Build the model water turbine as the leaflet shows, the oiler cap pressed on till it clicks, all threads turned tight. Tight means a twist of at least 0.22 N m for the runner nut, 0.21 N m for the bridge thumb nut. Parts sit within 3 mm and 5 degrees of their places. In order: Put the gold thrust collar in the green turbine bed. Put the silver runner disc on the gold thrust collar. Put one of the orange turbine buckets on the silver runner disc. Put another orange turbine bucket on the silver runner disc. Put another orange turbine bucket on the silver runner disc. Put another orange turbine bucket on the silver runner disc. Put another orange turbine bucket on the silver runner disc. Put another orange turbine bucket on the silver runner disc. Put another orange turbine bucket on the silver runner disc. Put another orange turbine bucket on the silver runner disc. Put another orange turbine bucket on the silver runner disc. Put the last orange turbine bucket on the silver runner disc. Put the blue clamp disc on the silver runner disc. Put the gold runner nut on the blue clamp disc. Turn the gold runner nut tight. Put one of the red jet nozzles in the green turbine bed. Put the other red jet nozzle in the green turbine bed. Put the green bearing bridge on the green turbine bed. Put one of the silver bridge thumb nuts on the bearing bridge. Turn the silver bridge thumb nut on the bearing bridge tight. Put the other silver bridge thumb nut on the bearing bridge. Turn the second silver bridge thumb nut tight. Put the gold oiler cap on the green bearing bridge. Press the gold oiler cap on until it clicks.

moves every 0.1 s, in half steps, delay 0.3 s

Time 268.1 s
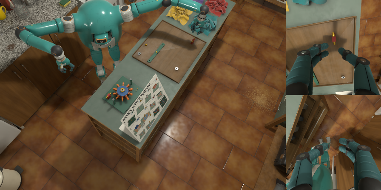C565 R368839452500600500400500490028t500477645i512522647m488522647e303782490 L624844555500600500570500428025t500522646i512479647m488480647e554788582

L504568498502480498500
L502556498500486498500
L502536500498492500500
L500518500
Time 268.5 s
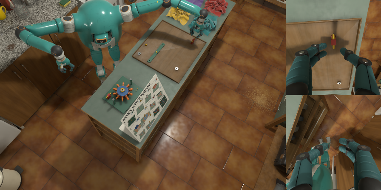C565 R368839452500600500400500490028t500477645i512522647m488522647e303782490 L625857555501600501579500438036t500528646i512474647m488474647e555790580

hold
hold
hold
hold
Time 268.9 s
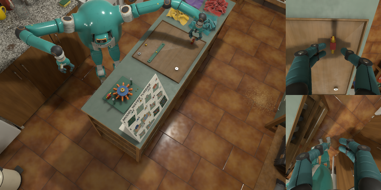C565 R368839452500600500400500490028t500477645i512522647m488522647e303782490 L625862555501600500581500441037t500528646i512474647m488473647e555790579

L500510502502500500500t500494500i500506500m500505500
L500522502
L500528500t500494500i500506500m500505500
L500526502t500494500i500506500m500505500
L500520500t500494500i500506500m500505500
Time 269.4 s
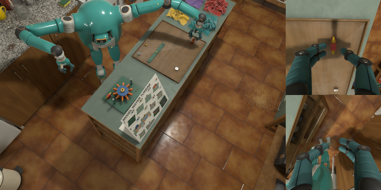C565 R368839452500600500400500490028t500477645i512522647m488522647e303782490 L625864555501600501581500441030t500524646i512477647m488476647e555791578

L500514500t500494500i500506500m500505500
L500508500t500494500i500506500m500505500
L500504500t500499500i500501500m500505500
Lm500506500
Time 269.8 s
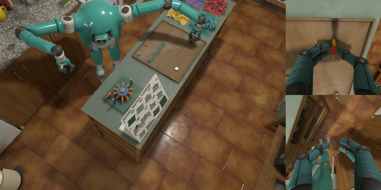C565 R368839452500600500400500490028t500477645i512522647m488522647e303782490 L625869555501600501581500441017t500517646i512484647m488482647e556792577

Lt500494498i500505498m500503499
Lt500488495i500509496m500506497
Lt500484494i500512496m500508496
L500498500m500509496
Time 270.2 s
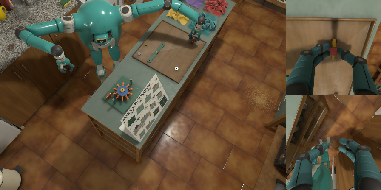C565 R368839452500600500400500490028t500477645i512522647m488522647e303782490 L625869555501600501581500441015t500517646i512485647m488485647e556792577

L496478500500502498500t500486494
L488458495500506500500
L460454478500522500500i500512495
L432460461500538500500
